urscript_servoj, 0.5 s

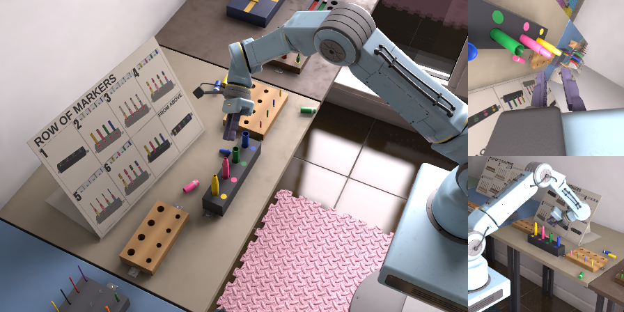R joints 2 56 -9 82 29 97 69, 628 74 145, -16 80 -57, -58 39 71, 22. Torso joints 518. Base. Camera 219 863 1207, 27 -55 -79, -89 -45 0
servoj([0.0409, 0.9776, -0.1589, 1.4246, 0.5144, 1.6866, 1.2079])
rq_move(177)
set_torso([0.518])
set_base([0.000, 0.000, 0.0000])

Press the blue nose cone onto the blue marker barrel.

servoj([-0.2581, 1.0438, -0.5551, 1.3178, 0.3875, 1.4762, 1.8433])
set_base([0.000, 0.000, 0.0001])
